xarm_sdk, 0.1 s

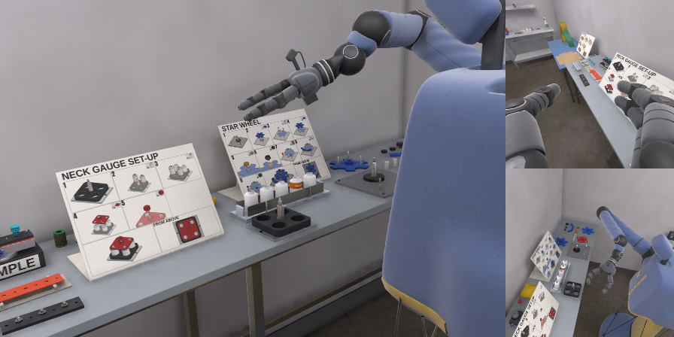R 469 284 419, 32 86 -39, 91 -39 -12, 99, tips 0 -64 177, 15 58 178, -15 58 178. Base. Camera -526 883 629, 82 -49 -29, -52 -85 -6
arm.set_servo_cartesian([469.0, 284.1, 418.6, -163.5, -65.8, 51.7])
arm.set_gripper_position(554)
arm.move_thumb(0.0, -64.2, 176.7)
arm.move_index(15.2, 57.6, 178.0)
arm.move_middle(-15.2, 57.6, 178.0)
base.move(0.0, 0.0, 0.0)

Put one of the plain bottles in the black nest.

arm.set_servo_cartesian([506.0, 250.0, 394.9, -166.6, -61.1, 54.5])
arm.set_gripper_position(523)
arm.move_thumb(0.0, -62.2, 176.7)
arm.move_index(15.2, 56.6, 178.0)
arm.move_middle(-15.2, 56.6, 178.0)
base.move(-0.1, 0.1, 0.0)
